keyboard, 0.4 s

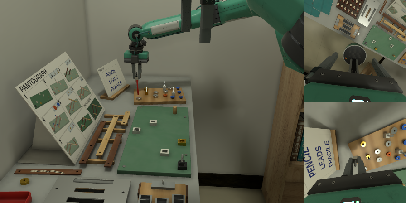R -77 481 1418, 0 100 2, 98 0 -18, 15. L 90 124 661, 0 100 0, -21 0 98, 110. Base. Camera 1361, 0 40 92, 100 0 0

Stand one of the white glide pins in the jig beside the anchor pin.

R> d16 r28 s83 q1 x15
